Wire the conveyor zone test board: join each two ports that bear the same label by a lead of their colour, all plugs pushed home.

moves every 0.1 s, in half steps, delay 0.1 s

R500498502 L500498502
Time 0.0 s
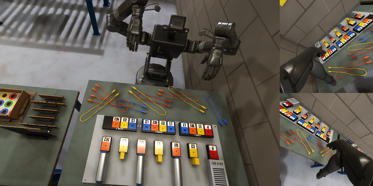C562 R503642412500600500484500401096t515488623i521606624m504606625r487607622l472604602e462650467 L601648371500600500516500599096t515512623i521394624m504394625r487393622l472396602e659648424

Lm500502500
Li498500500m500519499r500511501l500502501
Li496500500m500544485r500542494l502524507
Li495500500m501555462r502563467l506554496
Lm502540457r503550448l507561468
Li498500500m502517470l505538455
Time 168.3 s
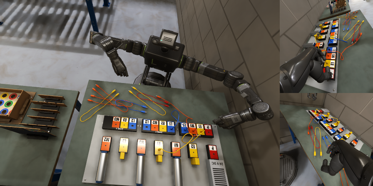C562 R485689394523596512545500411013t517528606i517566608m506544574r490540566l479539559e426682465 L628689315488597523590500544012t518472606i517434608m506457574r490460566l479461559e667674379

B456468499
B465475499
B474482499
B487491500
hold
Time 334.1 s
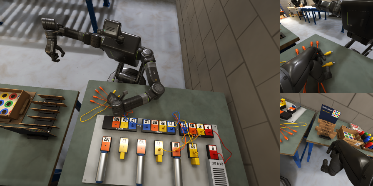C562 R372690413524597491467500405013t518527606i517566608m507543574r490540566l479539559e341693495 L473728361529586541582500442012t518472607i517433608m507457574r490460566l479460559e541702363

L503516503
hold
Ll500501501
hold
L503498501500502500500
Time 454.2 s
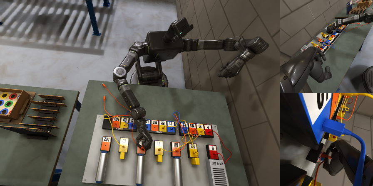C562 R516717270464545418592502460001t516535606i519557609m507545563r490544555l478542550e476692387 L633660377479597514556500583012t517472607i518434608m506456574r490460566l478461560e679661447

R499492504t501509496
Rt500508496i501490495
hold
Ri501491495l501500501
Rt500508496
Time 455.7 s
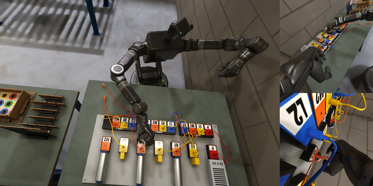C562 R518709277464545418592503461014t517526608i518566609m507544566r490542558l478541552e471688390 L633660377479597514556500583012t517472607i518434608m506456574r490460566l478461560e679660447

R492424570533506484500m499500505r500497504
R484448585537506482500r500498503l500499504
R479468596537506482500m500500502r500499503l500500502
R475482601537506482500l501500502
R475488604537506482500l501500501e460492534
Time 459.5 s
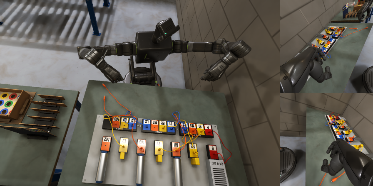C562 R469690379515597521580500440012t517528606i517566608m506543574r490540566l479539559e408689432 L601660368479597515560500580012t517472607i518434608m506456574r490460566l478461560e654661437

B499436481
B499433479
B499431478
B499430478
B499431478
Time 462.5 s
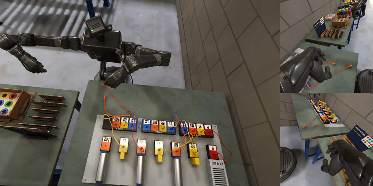C562 R351689390519597517566500425012t517528606i517566608m506543574r490540566l479539559e300689456 L464682366477594526575500566012t517472607i518434608m506456574r490460566l478461560e550670411

L450588551509500509500
L450586551509498509500
L452590552509498509500
L455592547509500509500e505526494
L463592540509500509500
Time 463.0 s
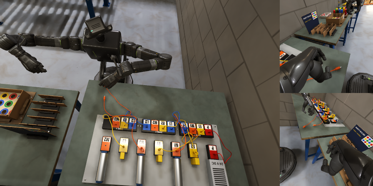C562 R351690390519597517566500425012t517528606i517566608m506543574r490540566l479539559e300689456 L451706379470589534574500567012t517472607i518434608m506456574r490460566l478461560e554678412

L473584527508498506500
L488570516504498504500
L496546507
L501524503
L502508501
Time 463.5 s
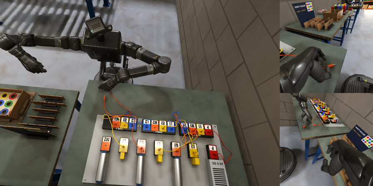C562 R351690390519597517566500425012t517528606i517566608m506543574r490540566l479539559e300689456 L446724384466586538574500568012t517472607i518434608m506456574r490460566l478461560e554685410

hold
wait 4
L503498499
hold
hold
hold
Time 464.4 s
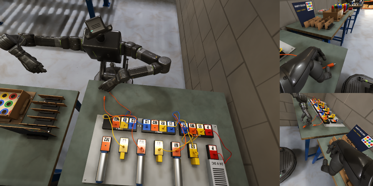C562 R351690390519597517566500425012t517528606i517566608m506543574r490540566l479539559e300689456 L446724384466586537574500568012t517472607i518434608m506456574r490460566l478461560e554686410

L499508506
L496518509
L495528511
L496530509e498508495
L499524506e497506496
L501514503e496500498
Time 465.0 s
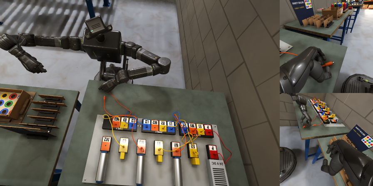C562 R351690390519597517566500425012t517528606i517566608m506543574r490540566l479539559e300689455 L445730385466586538574500568012t517472607i518434608m506456574r490460566l478461560e554687409

hold
hold
L502500501
hold
hold
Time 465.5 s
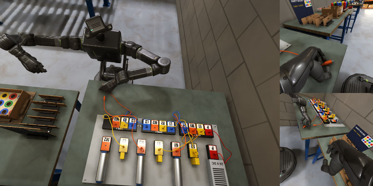C562 R351690390520597517566500425012t517528606i517566608m506543574r490540566l479539559e300688456 L445732386466586538574500568012t518472607i518434608m506456574r490460566l478461560e554687409

Lt499495500i500505500
Lt500495500
Li501505500
Li501505500
Li501505500
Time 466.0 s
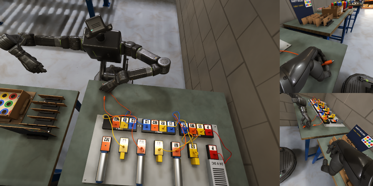C562 R351690390519597517566500425012t517528606i517566608m506543574r490540566l479539559e300688456 L445732385466586538574500568005t518468607i518438608m506456574r490460566l478461560e554687409

Lt499498500i500505500
Lt500501499i500501499
Lt501492495i502508495m500500499r500499498l501500499
Lt502483490i503516489m500500497r500500497l501500497
Lt503476485i504522484r500500497
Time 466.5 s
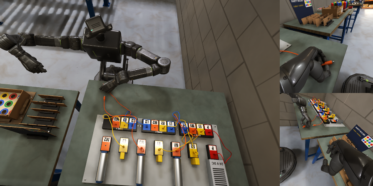C562 R351690390519597517566500425012t517528606i517566608m506543574r490540566l479539559e300688456 L445732385466586538574500568001t518466605i520443607m506456573r490460565l479461559e554687409

L503480499m500500497r500500497l501500497
L506446496i504522484m500500497r500500497
L512428493t503481488i504519487m500500497r500500497l500500498
L516434490t502485491i503516490m500500497r500500497l500500498
L515458492t501490495i502512494m500500497r500500497l500500498
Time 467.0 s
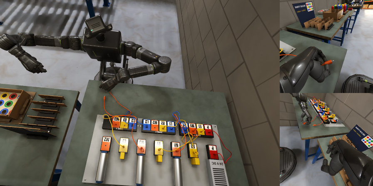C562 R351690390519597517566500425012t517528606i517566608m506543574r490540566l479539559e300688456 L446722384466586537574500568000t518465606i518443608m506456568r491460561l479461555e555685410

L509478495i502511494m500500497l500499498
Lm500500497r500499497l500499498
hold
Lm500499498l500499499
Lr499499499l500499499
hold
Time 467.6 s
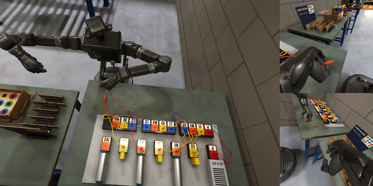C562 R351690390519597517566500425012t517528606i517566608m506543574r490540566l479539559e300688456 L448718383466586537574500568001t518465606i518443608m506456563r491459557l479459552e555684411

L506476496494496495500
L516436490485490486500r500498500e494452513
L528406480478486478500t501489494i503512493
L537402471475484474500
L549414460476482472500t501486492i503515491
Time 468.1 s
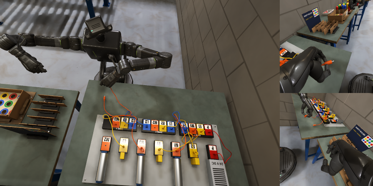C562 R351690390519597517566500425012t517528606i517566608m506543574r490540566l479539559e300689456 L452705379473593525569500573001t518465606i518443608m506455563r490457556l478459551e554676413

L561434450476482472500t502484490i504517489
L572452440477482471500t502483490i504518488e496466518
L578472436479484470500t502480488i504519486
L582486433479484470500t502478486i505521484
L582496433479482470500t502477485i505522483
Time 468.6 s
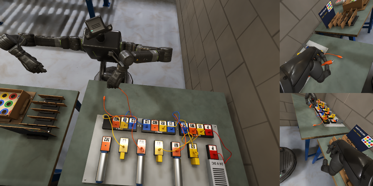C562 R351690390519597517566500425012t517528606i517566608m506543574r490540566l479539559e300689456 L470692364496600503556500583001t518465606i519443608m506455563r490457556l478459551e553667417

L583498432480482468500
L580498433483484467500
L581498431483482467500
L578500432483482467500
L581500431484482465500
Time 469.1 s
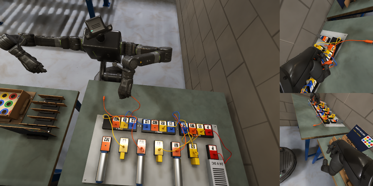C562 R351690390519597517566500425012t517528606i517566608m506543574r490540566l479539559e300689456 L492692345525596489542500591001t517465606i519443608m506455563r490457556l478459551e552666417

L580500433486484466500
L580498433486484464500
L579498430486484464500
L579500430488482465500
L578500432489482463500
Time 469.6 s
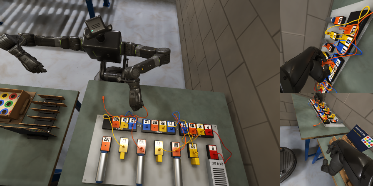C562 R351690390519597517566500425012t517528606i517566608m506543574r490540566l479539559e300689456 L513691327554582485528499596001t517465606i519443608m506455563r490457556l478459551e549666413

L580502433491484464500
L578506432491484464500e470500470
L578516433494484463500
L572530435494484463500
L557548448495486469500
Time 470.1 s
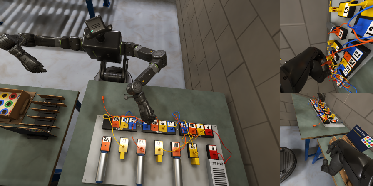C562 R351690390519597517566500425012t517528606i517566608m506543574r490540566l479539559e300689456 L535692309579560491512499599001t517465606i519443608m506455563r490457556l478459551e542666405

L533556469497492479500
L514550489497498487500
L504530500t503480487i504521486m500499499r500500499
L501516503t502484491i503517490m500499498r500499498l500499499
Lt502488494i503513493
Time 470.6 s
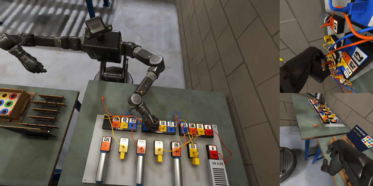C562 R351690390519597517566500425012t517528606i517566608m506543574r490540566l479539559e300689456 L542703304587548494507500600001t517465606i519443608m506455562r490457556l478458551e539672400

Li502513493
Lm500500501r499500500
hold
hold
hold
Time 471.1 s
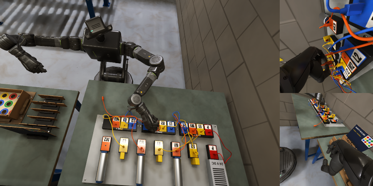C562 R351690390519597517566500425012t517528606i517566608m506543574r490540566l479539559e300689456 L541703303587548494507500600002t517465607i519443609m506454562r489456555l478458550e539673400

hold
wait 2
L501524503496498500500e499506497
L501548503492498498500e504518496
L503552504492500498500e504520496
L503536504
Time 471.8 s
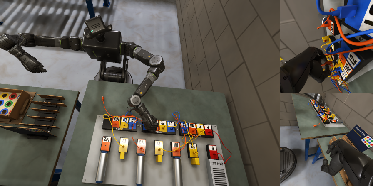C562 R351690390519597517566500425012t517528606i517566608m506543574r490540566l479539559e300689456 L541708304588548493506503600002t517466607i519443609m506454562r489456555l478458550e539674399

L503522504
L501514503
L501508503
L501506503
hold
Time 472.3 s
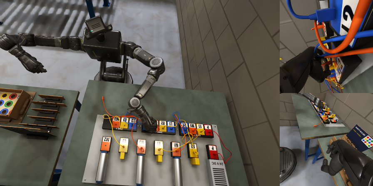C562 R351690390519597517566500425012t517528606i517566608m506543574r490540566l479539559e300689456 L541715304588547492507505600002t517466607i519443609m506454562r489456555l478458550e540677399

L502502501
Lt502485492i502515490r500500501l500501501
Lt502483490i503517488
Lt503480488i504519486
L501502503t504477485i505522483l501500500
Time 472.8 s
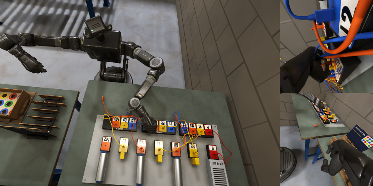C562 R351690390519597517566500425012t517528606i517566608m506543574r490540566l479539559e300689456 L541715304588548492507505600001t517465606i519443609m506454562r489457556l477458551e540677399

L501506503t504475483i506524482
L502508501
hold
Li506524481
hold
